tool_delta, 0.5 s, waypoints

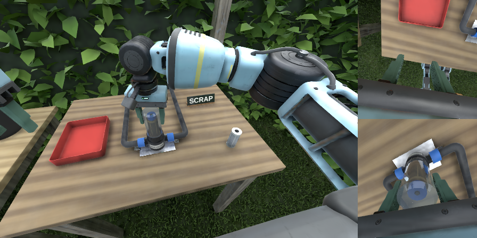R -90 312 318, 0 100 0, -100 0 3, 58. L -356 208 188, 0 100 0, 98 0 18, 52. Base. Camera 455, 0 70 72, 100 0 0

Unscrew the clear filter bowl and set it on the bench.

R501499499501500373490 L499500501500500500500 B500500500
